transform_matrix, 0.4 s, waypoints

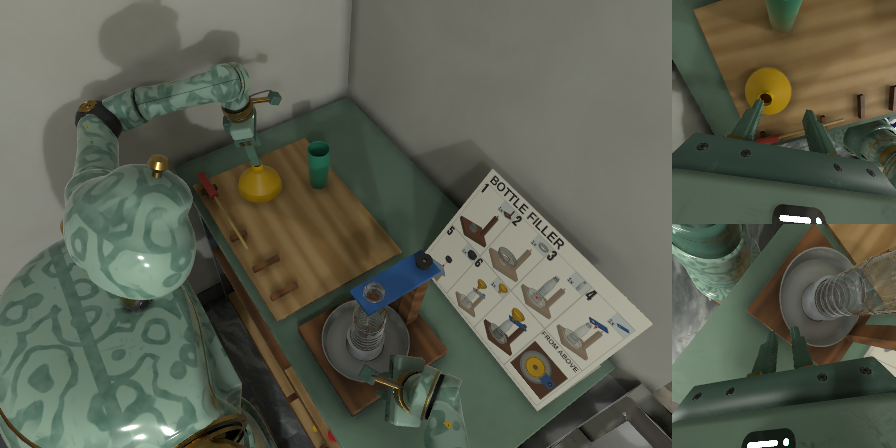R 394 -193 916, -2 46 -89, 59 72 36, 20. L 449 429 974, 15 -9 -98, -46 -89 1, 56. Base. Camera 132 -391 1845, 34 49 -80, 84 -54 2
right matrix: -0.808 0.588 -0.015 0.394 0.517 0.723 0.459 -0.193 0.281 0.363 -0.889 0.916; gripper: 0.020
left matrix: 0.873 -0.464 0.151 0.449 -0.455 -0.886 -0.090 0.429 0.175 0.009 -0.984 0.974; gripper: 0.056
base: 0.000 0.000 0.000

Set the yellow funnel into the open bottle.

right matrix: -0.808 0.589 -0.016 0.394 0.517 0.723 0.458 -0.193 0.281 0.362 -0.889 0.915
left matrix: 0.869 -0.469 0.156 0.441 -0.461 -0.883 -0.086 0.461 0.178 0.003 -0.984 0.950
